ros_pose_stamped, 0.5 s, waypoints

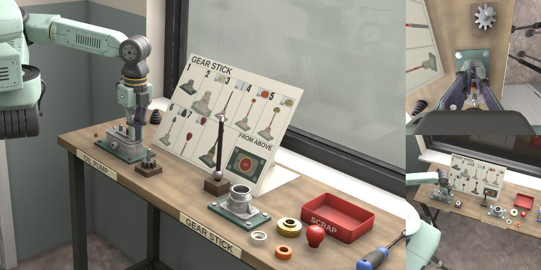R 573 50 73, 0 0 -100, -99 -11 0, 7. Base. Camera -100 -1219 700, 53 75 -40, 82 -56 5
pose: {position: {x: 0.5725, y: 0.0504, z: 0.0730}, orientation: {x: 0.743, y: -0.669, z: 0.000, w: 0.001}}
gripper: {position: 0.0069}
base: {forward: 0.0000, left: 0.0000, turn_left: 0.000}

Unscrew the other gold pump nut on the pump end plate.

pose: {position: {x: 0.5737, y: 0.0501, z: 0.0731}, orientation: {x: 0.462, y: -0.887, z: 0.000, w: 0.002}}
gripper: {position: 0.0145}
